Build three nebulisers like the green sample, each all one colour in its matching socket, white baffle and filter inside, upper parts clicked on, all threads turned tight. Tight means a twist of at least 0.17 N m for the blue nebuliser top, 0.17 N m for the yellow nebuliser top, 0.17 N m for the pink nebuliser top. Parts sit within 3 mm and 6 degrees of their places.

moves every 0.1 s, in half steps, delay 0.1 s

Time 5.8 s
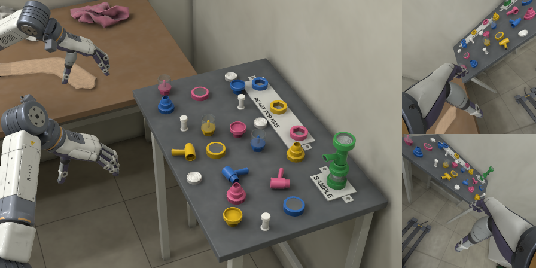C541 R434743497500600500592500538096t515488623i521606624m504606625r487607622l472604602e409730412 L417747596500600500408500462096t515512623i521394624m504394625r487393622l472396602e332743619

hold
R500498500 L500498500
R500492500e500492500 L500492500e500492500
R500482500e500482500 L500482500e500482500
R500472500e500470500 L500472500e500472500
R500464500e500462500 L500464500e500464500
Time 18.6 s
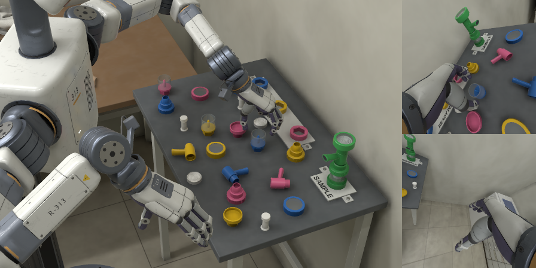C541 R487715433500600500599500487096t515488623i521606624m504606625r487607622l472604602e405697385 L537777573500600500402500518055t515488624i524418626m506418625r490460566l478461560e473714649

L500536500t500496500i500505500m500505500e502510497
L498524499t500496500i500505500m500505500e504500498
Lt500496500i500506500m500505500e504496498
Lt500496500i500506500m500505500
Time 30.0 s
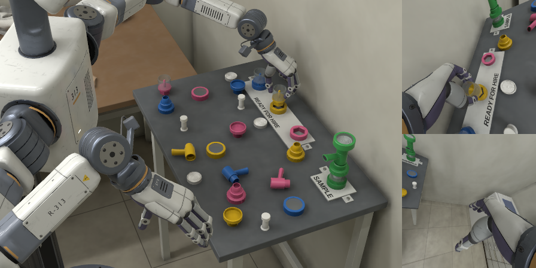C541 R487715433500600500599500487096t515488623i521606624m504606625r487607622l472604602e405697385 L556776617500600499409500542035t515480624i524430626m506429625r490458556l478459551e460708657

L500512500
L500512500
L500512500
L500512500
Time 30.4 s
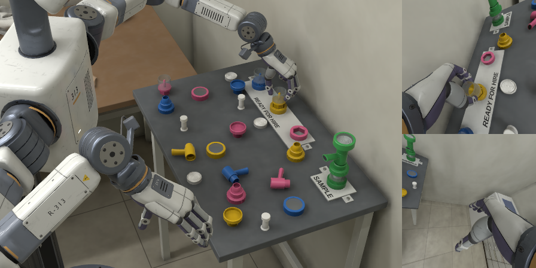C541 R487715433500600500599500487096t515488623i521606624m504606625r487607622l472604602e405697385 L556778617500600499409500542035t515480624i524430626m506429625r490458556l478459551e461709657

L500512500
L500512500
L500512500
L500510500
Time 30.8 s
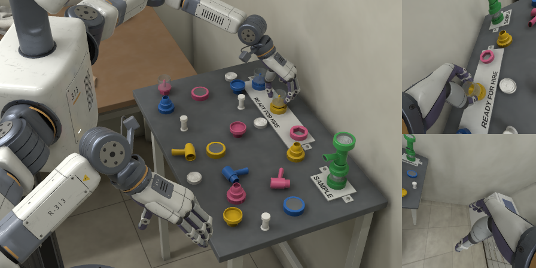C541 R487715433500600500599500487096t515488623i521606624m504606625r487607622l472604602e405697385 L556781617500600499409500542035t515480624i524430626m506429625r490458556l478459551e461710657

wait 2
L500502500t501489498i499506499m500505499
L500504500t500496500i500502500m500502500
Lt500501500i500499500m500499500
L500502500t500503500i500497500m500497500
L499490502t500505500i500495500m500495500
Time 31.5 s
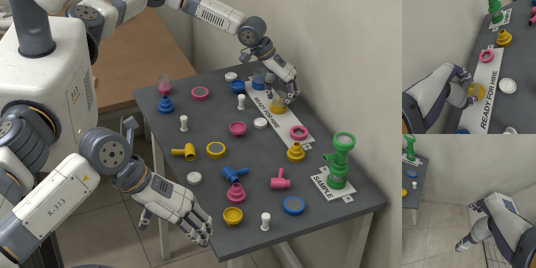C541 R487715433500600500599500487096t515488623i521606624m504606625r487607622l472604602e405697385 L556782616500600499409500542039t515482625i524428626m506428625r490458556l478459551e461710657

L499474502t500512500i500485500m500486500r500500503l501501504
L492448502t500508500i500488500m500489500r500501504l500501503
L479434504500502500500i499493500r500500505l501502506
L449442512500510500500r500500504l500501503
